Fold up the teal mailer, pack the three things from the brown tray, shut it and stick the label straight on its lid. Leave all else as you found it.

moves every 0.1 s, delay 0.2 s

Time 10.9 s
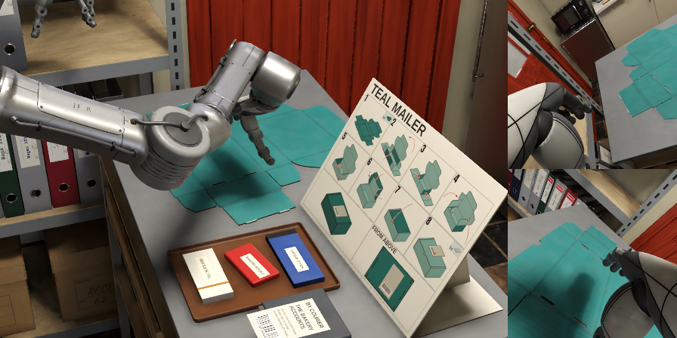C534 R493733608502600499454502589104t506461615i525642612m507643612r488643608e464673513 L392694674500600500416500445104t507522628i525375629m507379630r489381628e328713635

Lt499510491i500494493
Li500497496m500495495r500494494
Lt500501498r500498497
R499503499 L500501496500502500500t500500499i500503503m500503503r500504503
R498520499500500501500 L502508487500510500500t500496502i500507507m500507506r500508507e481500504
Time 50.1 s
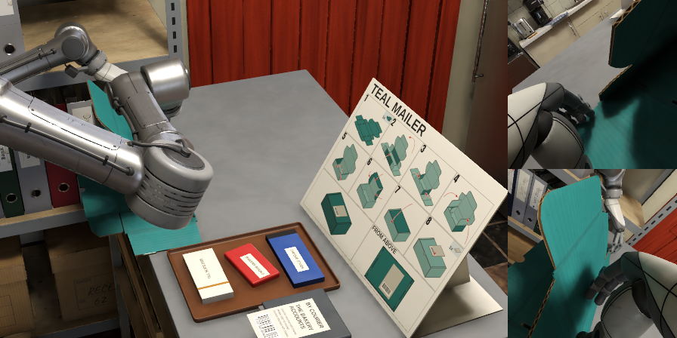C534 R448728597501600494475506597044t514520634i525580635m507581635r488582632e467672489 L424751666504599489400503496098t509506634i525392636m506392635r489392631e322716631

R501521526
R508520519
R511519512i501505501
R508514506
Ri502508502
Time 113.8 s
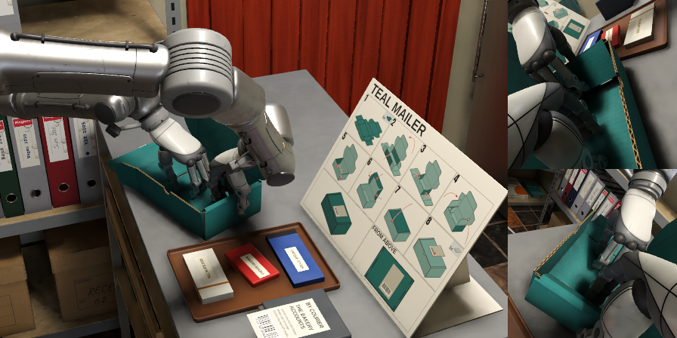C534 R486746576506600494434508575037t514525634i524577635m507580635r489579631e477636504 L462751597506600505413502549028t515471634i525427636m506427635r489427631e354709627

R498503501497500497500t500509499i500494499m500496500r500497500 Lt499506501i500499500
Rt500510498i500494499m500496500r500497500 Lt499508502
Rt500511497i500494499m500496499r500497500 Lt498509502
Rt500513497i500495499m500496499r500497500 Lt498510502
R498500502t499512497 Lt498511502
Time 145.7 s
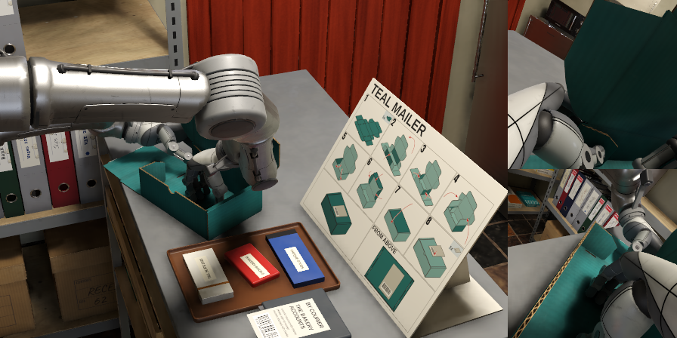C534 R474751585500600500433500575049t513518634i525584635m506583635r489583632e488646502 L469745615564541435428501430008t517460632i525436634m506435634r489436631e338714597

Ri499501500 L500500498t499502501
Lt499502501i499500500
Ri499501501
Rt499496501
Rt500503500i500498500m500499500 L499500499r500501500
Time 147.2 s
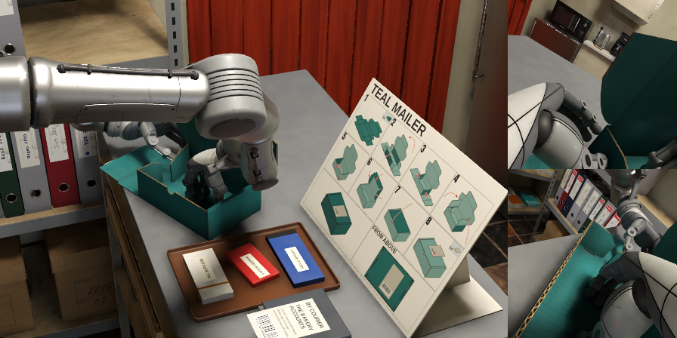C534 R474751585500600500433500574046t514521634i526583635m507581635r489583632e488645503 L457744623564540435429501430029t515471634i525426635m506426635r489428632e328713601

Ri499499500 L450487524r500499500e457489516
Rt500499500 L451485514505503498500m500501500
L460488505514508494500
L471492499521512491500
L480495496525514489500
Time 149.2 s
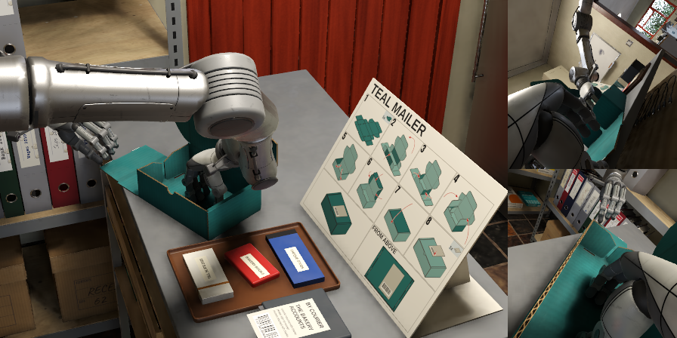C534 R474751585500600500433500574046t514520634i525583635m507582635r489583632e487645503 L414750626567570476449567553040t514478634i525421635m506421635r489421631e304712601

L507499493
hold
hold
hold
L505499495500499500500t500497500i500502500m500503500r500503500
L508496492500497500500t501495500i500504500m500505500r500505500
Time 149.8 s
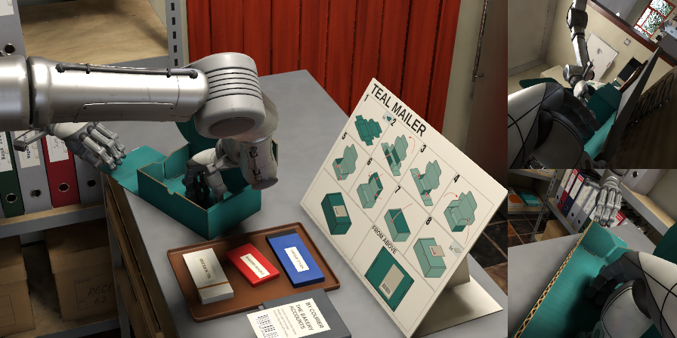C534 R474751585500600500433500574046t514520634i525583635m507582635r489583632e487645503 L418752622567571476448567553040t514478634i525421635m506421635r489421631e307714599

L506492494r500505500
L504488497t500499500i500504500m500505500r500505500e497498504
L504485502t500501500i500504500m500505500r500505500
L506484505i500504500r500505500
L510481506t500501500i500504500m500505500r500505500
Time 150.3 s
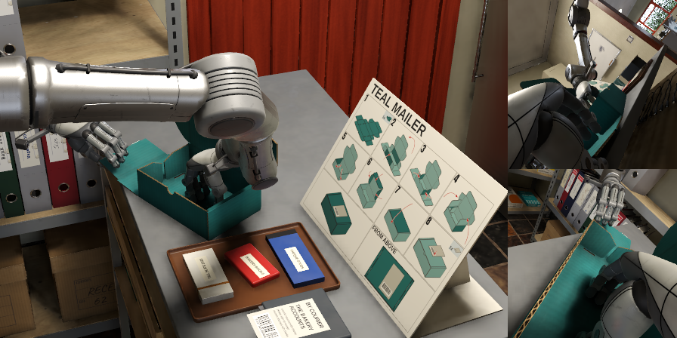C534 R474751585500600500433500574046t514520634i525583635m507582635r489583632e487645503 L421749620567571478447567552032t514475634i525426635m506427635r489427631e306715598

L513479505i500504500m500505500r500505500
L515479504i500504500r500505500
L514480503i500504500m500505500r500505500
L511486503i500504500m500505500r500505500
L508493502500500501500i500504500m500505500r500505500
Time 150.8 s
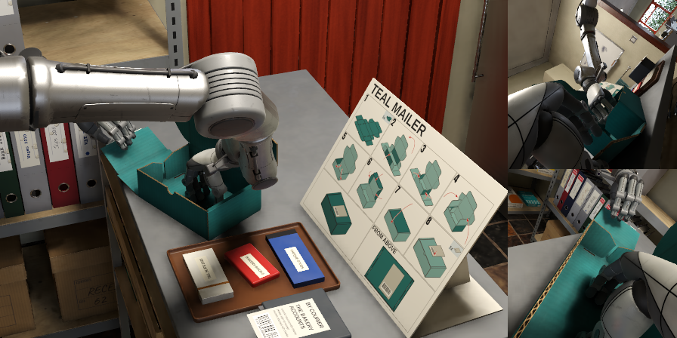C534 R474751585500600500433500574046t514520634i525583635m507582635r489583632e487645503 L428737623567571478447567552027t514477634i525433635m506435635r489435631e309712604

L511489496503501506500i500504500m500505500r500505500
L515482489507502511500i500504500m500505500r500505500
L519479483511502513500i500504500m500505500r500505500
L522480479512501513500i500505500m500504500
L524483477513500513500i500505500
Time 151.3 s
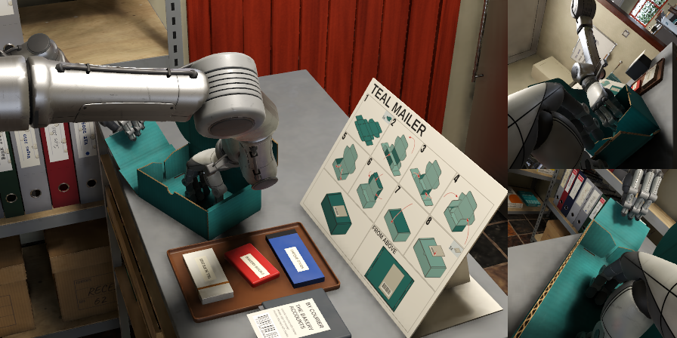C534 R474751585500600500433501574046t514520634i525583635m507582635r489583632e487645503 L433731621558579482441557557021t514478634i525438635m506442635r489442631e312709609

L525486476514500514500i500505500
L526490475514500514500t501492499i499500499r500502500
L525494476514500514500t501487498i499502498m500502499r500503500
L522498478514500515500t502482496i499504497m500503498
L518501482514500515500t501482496i499506498m500504498
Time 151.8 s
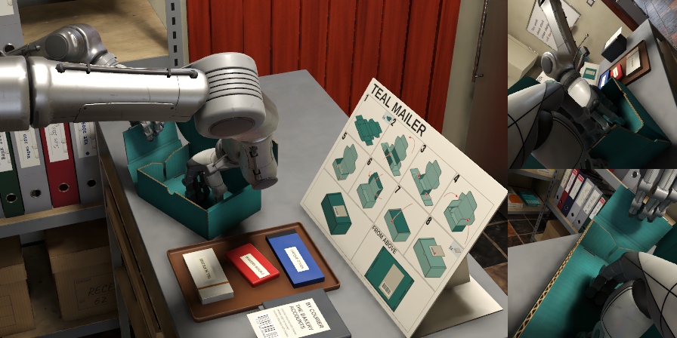C534 R474751585500600500433501574046t514520634i525583635m507582635r489583632e487645503 L445724609535594504431523568014t514475634i525444635m506445635r489446632e326703617

L513504486514500514500t501487497e538491497
L510506489514500514500t500489497i499504499m500504499r500504498
L509507490514500515500t500488497i499505499m500505499
L509509491514500515500t501488497
L507509493513500513500t501487496
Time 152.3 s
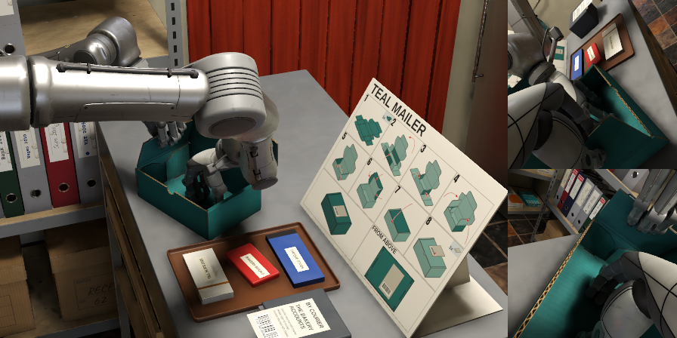C534 R474751585500600500433500574046t514520634i525583635m507582635r489583632e487645503 L452726602508595530429484569000t516464633i523449633m507448634r489447632e348697617

L503507497509500509500t501486496
L496500503498500499500t501486496m499504498r500503499
L489495509488500489500t501486496
L483493516484500484500t501487496
L481494518484500484500t501487496
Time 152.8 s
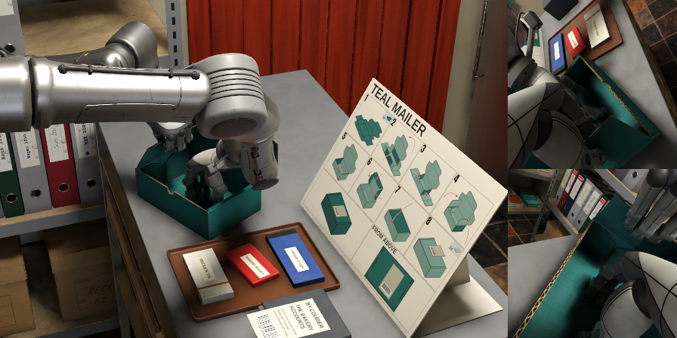C534 R474751585500600500433500574046t514521634i525584635m507582635r489583632e487645503 L453726601498591541432468566000t516464633i523450633m507449635r489447632e359693616

L488497512490500490500t501485496i499504499m500505498
L496499504t501485496i499505499
Lt501485496i499506498
Lt501485495i499507497m499506497
Lt501484495
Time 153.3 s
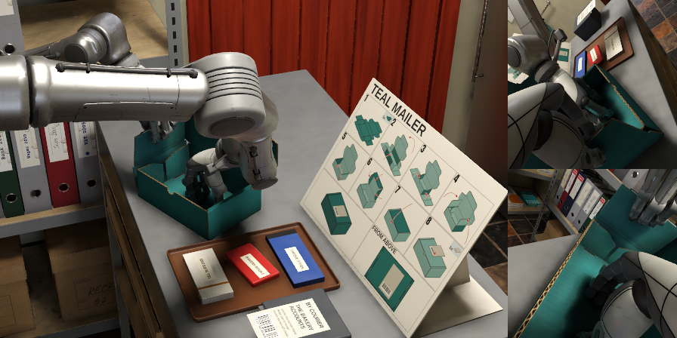C534 R474751585500600500433500574046t514520634i525583635m507582635r489583632e487645503 L448724606515596524429493570000t516464633i523450634m507449635r489448631e342698619

L497501503498500498500t501489497i499504498m499504498
L487501512492500492500t500497499i500501499m500501499r500501500
L478503521487501487500t500501500i500499500m500499500r500499500
L474506525485501484500e452511496
L475509524484500484500i500499500m500498500r500498500
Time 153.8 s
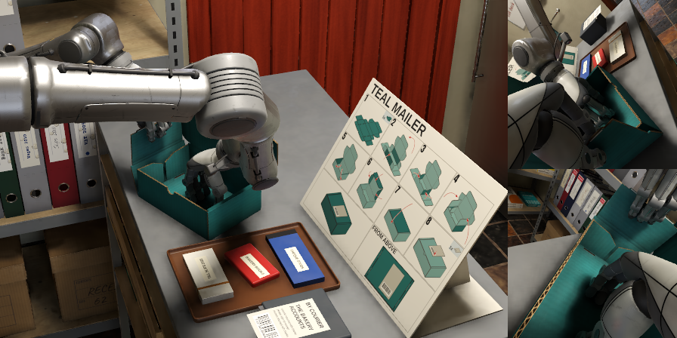C534 R474751585500600500433500574046t514521634i525583635m507582635r489583632e487645503 L445725609522596517429504570000t516465634i524450634m507449635r489449632e337699619

L479512520485499485500t500501500i500499500r500498500
L483510517488499487500t500503500i500496500m501496500r500496500
L487500513493500493500t499507500i500488501m501491500r500491500
L489489511497500498500t499508500i500482501m500487500r500485500
L486481514495501498500t498510500i501482501m499487500
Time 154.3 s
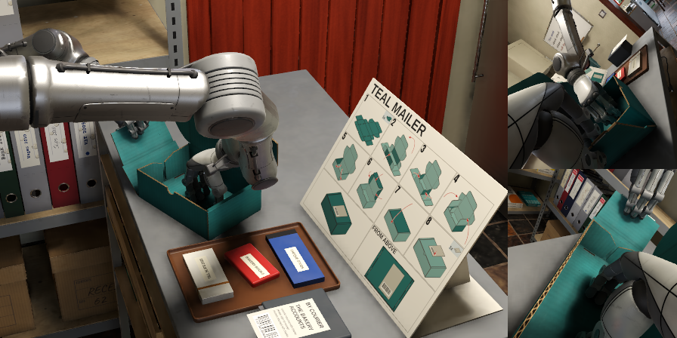C534 R474751585500600500433500574046t514520634i525583635m507582635r489583632e487645503 L434729620547588493435540564006t516468634i524446634m507446635r489445631e315703616

R501507497 L480481519490503496500t498510500i501485500m499485500r500487500
R501502497 L474494524483505493500t498511500i501488500m500484500r500489500
R501498497 L473509525478506489500t499507500r500488500
R503497494501498500500t500499500 L479525520477504485500t500503500m500493501
R504498491501497500500 L488537510480502484500t500499500r500495500
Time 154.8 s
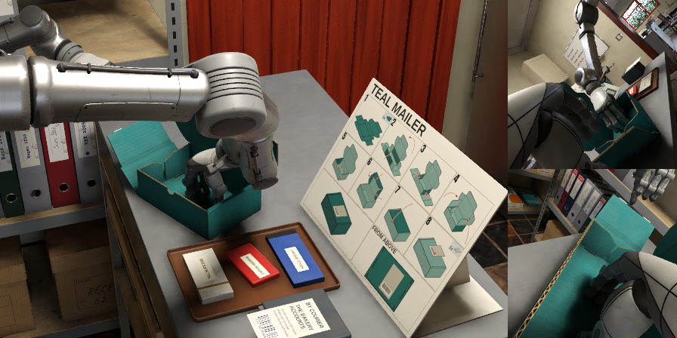C534 R474751585500600499433501574046t514520634i525583635m507582635r489583632e488645502 L423723631556577469445562555047t513484634i525421635m507421635r489423631e308701618

R502504493t500499500 L501540494486501487500t500498500
R500509496t500499500 L513535483491501491500t500497500i500499500
Ri500501500 L518519480496500496500t500497500
R500508498t500499500 L519503482499500499500t500497500
Ri500501501 L518491482499500500500
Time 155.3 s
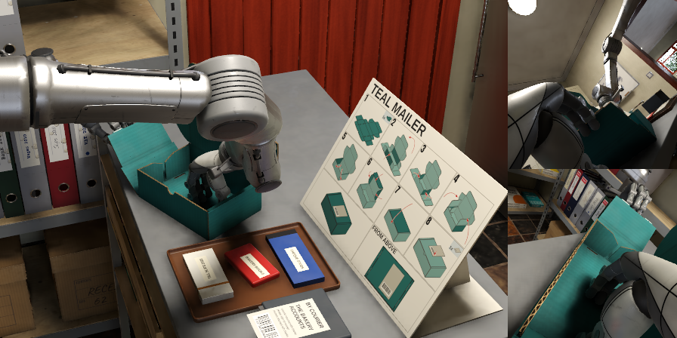C534 R475751583501600500431500573047t513519634i525582635m507582635r489583632e488645501 L424739629569554452462584538047t513482634i525419635m507419636r489418631e320708611

Rt500499500m500501501 L519484482499500499500
Ri500502501 L519484481498500498500
L520486480497500498500
L520490480
Ri501503500 L520492480
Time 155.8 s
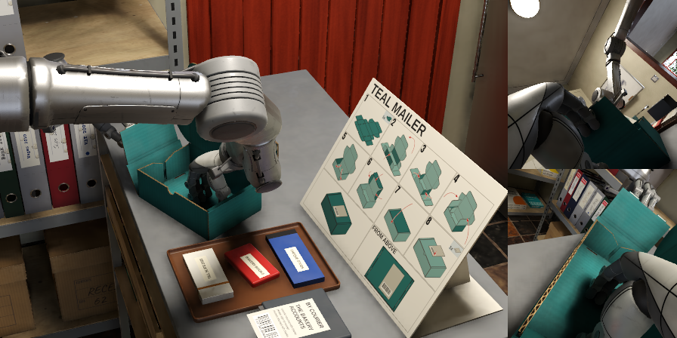C534 R475751583500600501431500573047t513519634i525582635m507582635r489583632e488646501 L434733619571551450464586536045t514480634i525419635m506419636r489418631e324711606

Ri501503501 L519494481502500501500
Rt500499501 L517497483505500504500e504499501
Ri501503501 L514500485507500506500i500499501e502497505
Ri501504501 L511502489508500508500
L509503491511500511500
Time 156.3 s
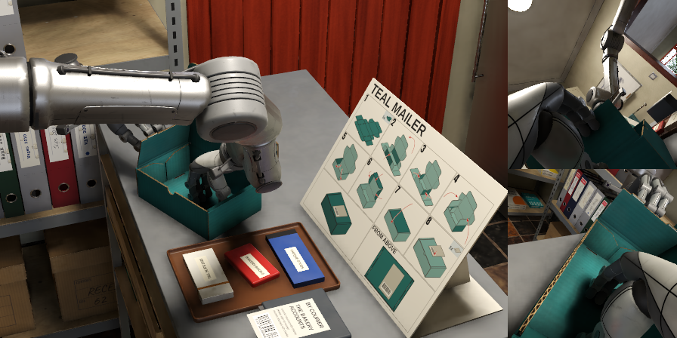C534 R475751583500600501431499573047t513519634i525582636m507583635r489583632e488646501 L444730609569555452461583539045t514480634i525420635m506419636r489418631e328712603

Rt500498500i500504500m499501500 L508503492513500514500
L507504493515499516500
Ri500505500 L506504494516499516500
Rt500497500 L504503496515500515500i499501500
L503503497513500513500
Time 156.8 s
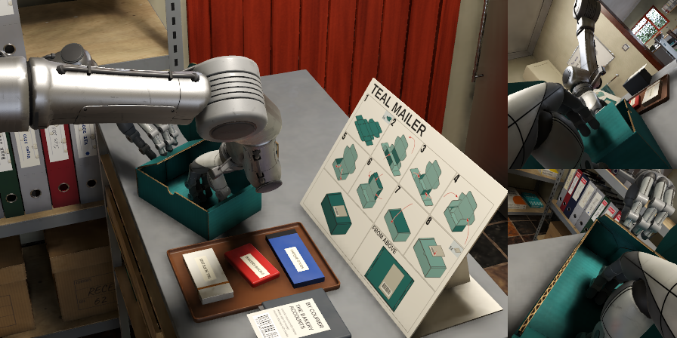C534 R475751583500600500431500573047t513519634i525582635m506583635r489583632e488646501 L448733606552579468443560556046t514480634i525418636m506419636r489418631e327708610

Rt499497501 L502502498508500508500
Rm500501501 Li500503499
hold
Rt499496501 Li500503499
Li500503500
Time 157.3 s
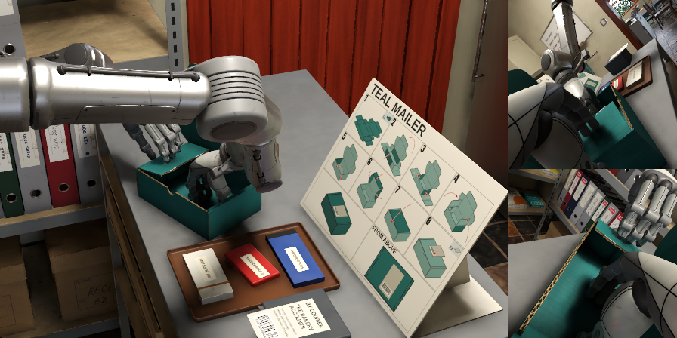C534 R475751583500600500431500573047t514520634i525583635m506583635r489583632e488646501 L448734605539590481435541564046t514480634i524417636m506419636r489418631e330704615

Rm501501501 Li500503500
Rt499496500 L500501500t500501500i500502500m500498500r500498500
Ri501504501 L502504501502500503500t499505500i500497500m500494500r500495500
Rt499495500 L504508502503501506500t499507500i500494500m500493500r500493500
L507508502505501509500i500494500
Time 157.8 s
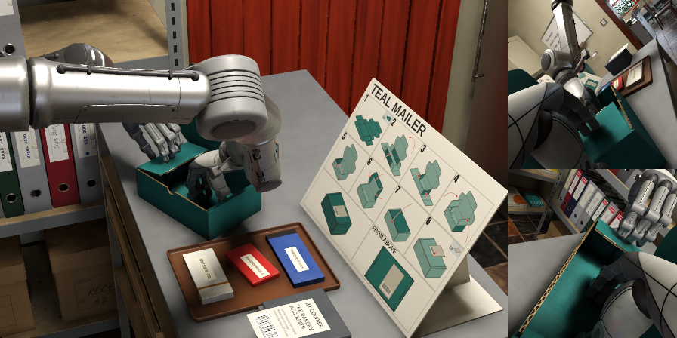C534 R475751583501600500431500573048t513519634i525583635m506583635r489583632e488645501 L448735605538590481435541564046t514480634i525418635m507418636r489417631e330704615

Rm500501500 L508505503506501511500i500495500
R500509497499499500500 L509503503507501513500
L509503503508501514500i500499500
L506502502506501509500i500501500
L503500501502500503500
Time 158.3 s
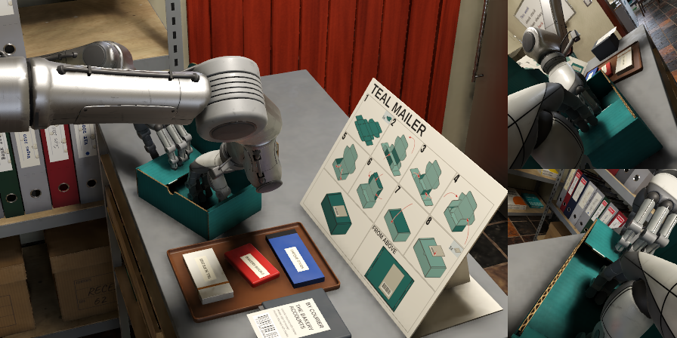C534 R475751583500600500431500573048t513519634i525583636m507583635r489583632e488646501 L451738607519598491430521569060t512487634i525410635m507411636r489411631e339699619

Ri500503500
Lm500500499
Rt499494500 L500500500500500501500t500498500i500501500m500502500r500501500
Rt499494501 L503502501502500504500t501495500i500505500m500505500r500505500
L506505503503500507500t501492500i500508500m500509500r500508500
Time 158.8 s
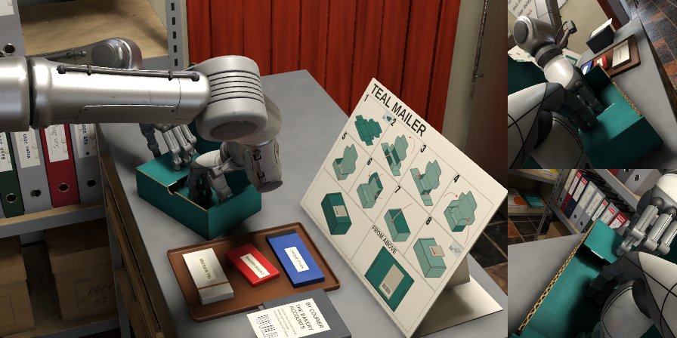C534 R475751583500600500431500573048t513519634i525583635m507583635r489583632e488646501 L452739608514599494429515569060t512487634i525411635m507411635r489411631e344696620

L506508501503500507500t502490500i500510500m500511500r500511500
L505510499503500505500t500499500i500501500m500501500r500504500
L503512498505500505500t500496499i500501499m499499499r500501500
L502511498506500506500t499498500m499496500
Ri501502501m500501501 L502511499507500507500t500494499i500504500m500503500r500501500
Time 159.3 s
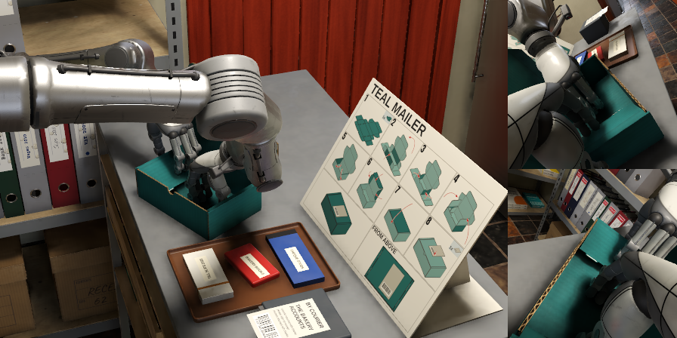C534 R475751583500600500431500572048t513519634i525584635m506583635r489583632e488645502 L454742608504600499429504570044t514479634i525419636m507418635r489421631e350694620

Rt499493500 L501510500507500507500t500495499r500503500
L500509500506500506500t500496499i500504500m500504500r500504500
L500508500505500505500t500496500i500504500m500503500r500504500
L500506500504500504500t500496500r500503500
L500504499t500496500i500503500m500502500r500503500
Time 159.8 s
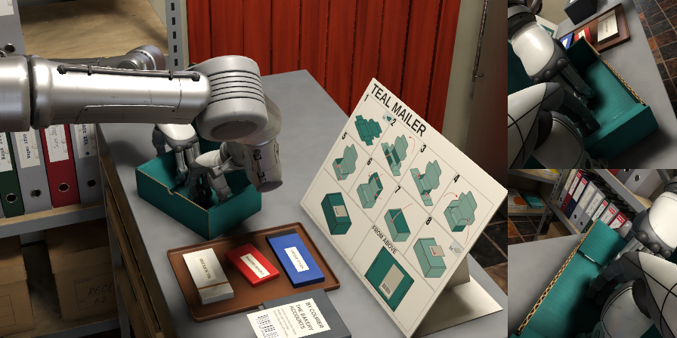C534 R475751583500600500431500573048t513519634i525583636m506583635r489583632e488646501 L455748609492599510429487569037t515474633i525422635m506420635r489423631e356692619

L501502499501500501500t500495500i500504500m500503500r500503500
Lt500493499m500503500
Lt500492498i499504499m500504499r500502500
Lt500489497i499505499m500504499r500503500
Lt500489498i499506499
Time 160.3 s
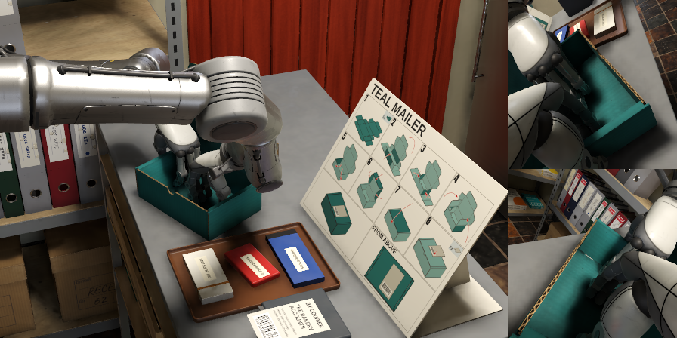C534 R475751583499600500431499573048t513518634i525583636m506583635r489583632e488646501 L455749609488598513430483569031t515472634i525426635m506424635r489427631e358691618

Ri500503500 Lt500488497i500506499m500503500
L500500499t500487497i500506499
L500501500t500485497i500506499m500503500r500502500
Rm500502501 L499500501499500499500t500485496i499507498
L498500502499500498500t500484496i499508498m500504499r500503499
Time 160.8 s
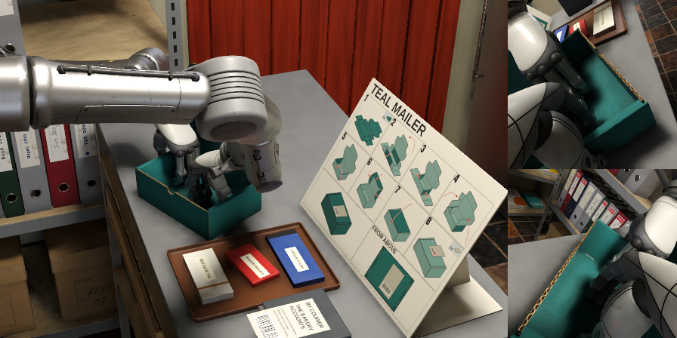C534 R475751583500600500431500572048t513518634i525583635m506583635r489583632e488646501 L454749609488598513430482569025t515469633i525428635m506428634r489429631e358691618

Rt499494501 L498500503498500497500t500483495i499510497m500506498r500504499
L497499504497500497500t500482495i499511497r500505498
L496498505495500496500t500482495i499512497m500507498
Ri501502500 L495498506494500494500t499482495i499513497
L496497506494500493500t499483494i499514496m499508497
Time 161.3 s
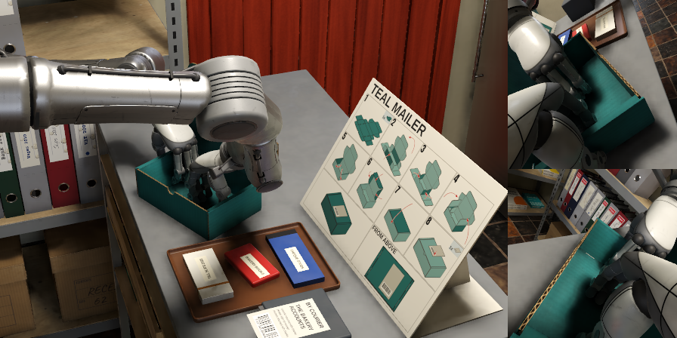C534 R475751583500600500431500572048t513519634i525584635m506583635r489583632e488646501 L454749610493599509429488570020t516465633i525429635m507428635r489430631e355692619

Ri501501500 L497497505493500493500t498484494i498515495m499508497r500505499
L498496503493500493500t498485494i498515495m499509497
L498495503494499493500t498485495r500505499
L499496502496499495500t497485494i498513496r500504499
R500509497i500501500m501503501 L499497501498500497500t497483493i498513496m500506498r500502500
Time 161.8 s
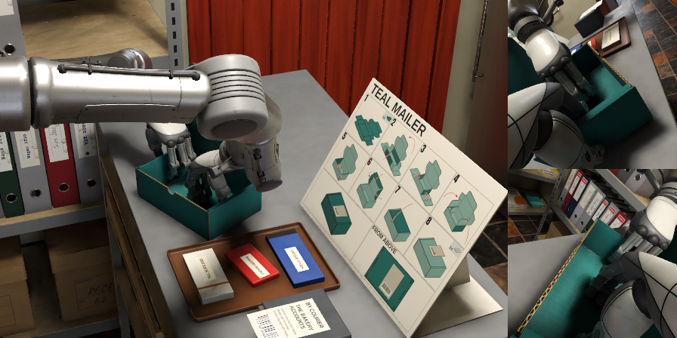C534 R475751583500600500431500572049t513518634i525584635m506583635r489583632e488645501 L452749612505600497429506570006t518457631i525436634m506435633r489434630e349694619

Ri499500501 Lt497482492i498514495m500507498
Lt497481492i498515495m500508498r500503499
Lt497479491i498516494m500508497r500504499
Rt499494500 Lt497478490i498517493m500509496
Lt497476489i498518492m500510496
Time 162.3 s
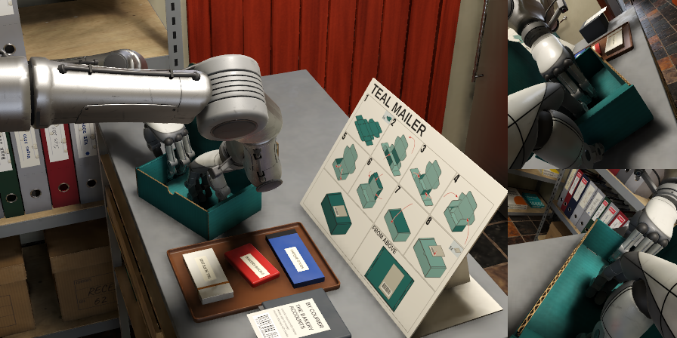C534 R475751583500600500431500572049t513518634i525583636m507583635r489583632e488645502 L452749612509599494429510570004t518457632i524437635m506436634r489435631e347696619

Rm500502501 L501498500503500503500t497475488i498519492r500505498
L501499499506500506500t497474488i497519492
Ri499500500m499502501 L501500499507499507500t497473487i496519492m499510496
L501501499507499507500t497471486i496520492m499511496
L500501500504500505500t497470485i498521491
R500508497 Lt497469485
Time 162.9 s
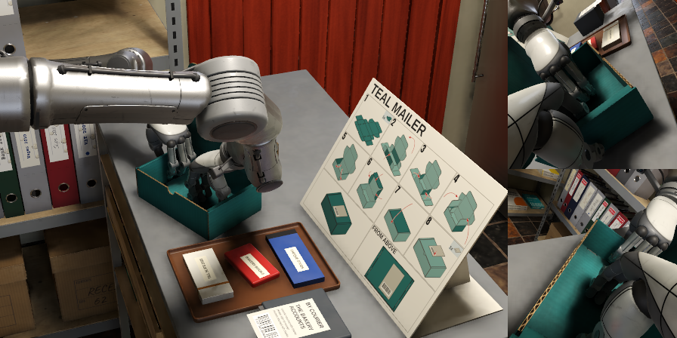C534 R475751583499600500431499572049t513518634i525583636m507583635r489583632e488646501 L452748612502600501429501570004t517457632i524438634m506437634r488437630e350694620

R500505497t499495500 L499501501500500500500t497469484i495519491m500510495
R500502497 L498500501499500499500t497468484i491517493m500509496
R499502498500502499500 L498500502499501499500t497467484i492517492
R497502498500503500500t500502500i500499499 L499500502500503500500t496468484i497520491
R496502496499504500500t501504500i500499499m501500500 L500500502500505500500t496469484
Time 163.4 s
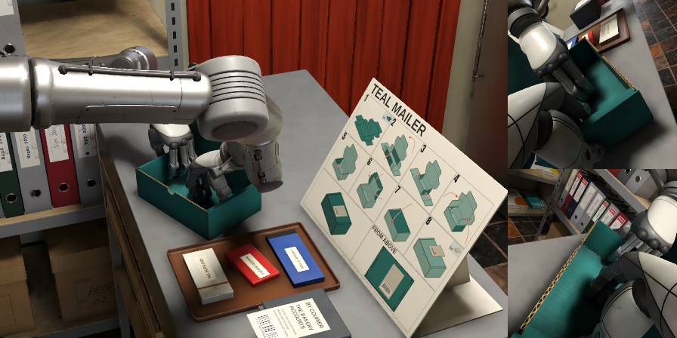C534 R475751583500600500431500572054t513514634i524584636m506585636r489583632e488645501 L453748611498600504428496570004t517458633i525439635m506438634r488437630e351693620

R494502495499506500500t501505500 L501500502500506500500t496469484
R493502495499508499500t501505500i501500500m501499500 L501500503500507500500t495468484i494519491
R492502495499509499500 L501500503500508500500t495468484
R492502495500508500500t501504500m500498501 L501500502500508500500t495468484
R493501496500507500500t500502500m500498501 L502500501500508500500t495469484
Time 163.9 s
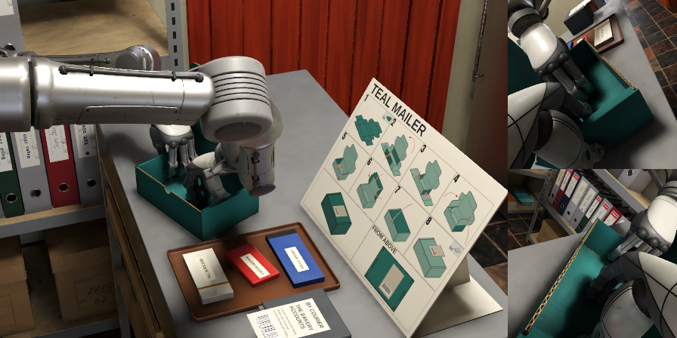C534 R473751581500600500440500580050t513518634i525583635m506585635r489583632e490644498 L453748613499600503436497577003t517458633i527439635m507438634r488438630e355690621

R494502497499505500500 L502500501500506500500t495469484i496520491
R496503497499503501500t500499500m501498500 L501500500500503500500t494469484
R497505498500502500500 L500500500501502500500t494469484
R498508498t500498500 Lt494468484
Lt494468484
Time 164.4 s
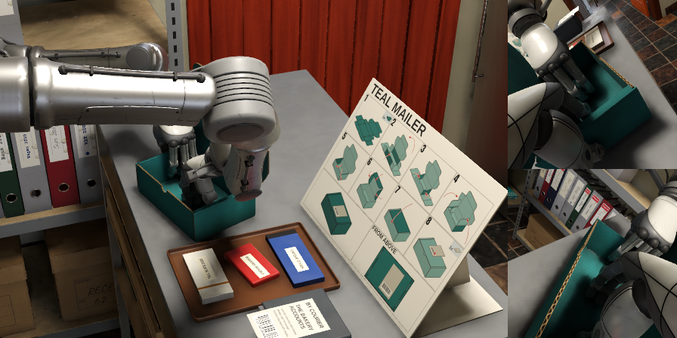C534 R471751580500600501448499585047t514520634i525583635m507583636r489583632e490644495 L454748614500600503444497583003t517458633i528439635m507439634r488439630e358688621

R498508497 Lt494468484
R498508497499500501500 Lt493468484r501501500
Lt493468484i493520490
Ri500500501 Lt495476489i495515493m500506497r500501500
Rt500499501m500500501 Lt497492497i500505498m500502499r499500500
